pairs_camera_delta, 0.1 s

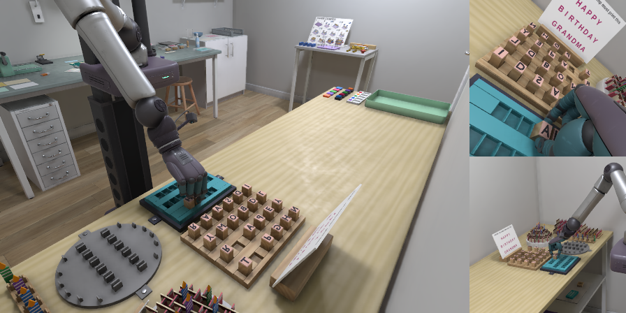R -104 104 724, -1 87 50, 77 32 -55, 6, tips 15 32 124, 16 61 125, 7 45 62, -10 43 56, -22 42 51. Camera 503, 2 -86 -51

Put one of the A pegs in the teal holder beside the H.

position x=+0 y=+0 z=+0 rotation rx=+0.3 ry=-0.1 rz=+0.2 grip=-6 thumb thumb_x=+0 thumb_y=-1 thumb_z=+0 index index_x=+0 index_y=+1 index_z=+0 middle middle_x=+0 middle_y=+0 middle_z=+0 ring ring_x=+0 ring_y=-1 ring_z=+0 little little_x=+0 little_y=+0 little_z=+0
